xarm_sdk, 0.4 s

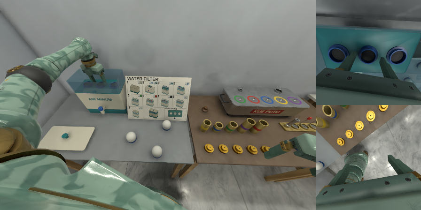R 385 -318 270, 0 0 -100, 0 -100 0, 110. L 500 605 233, 1 -1 -100, 20 -98 1, 69. Base. Head 24 48. Camera 136 32 639, 61 27 -74, 41 -91 0
right.set_servo_cartesian([384.8, -317.7, 270.4, 180.0, 0.1, 0.0])
right.set_gripper_position(850)
left.set_servo_cartesian([499.9, 605.4, 232.9, 179.4, -0.5, 11.3])
left.set_gripper_position(537)
base.move(0.0, 0.0, 0.0)
head.move(23.9, 47.9)

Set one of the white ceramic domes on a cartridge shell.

left.set_servo_cartesian([500.1, 603.0, 262.5, 179.5, -0.5, 11.3])
base.move(0.0, -0.1, 0.0)
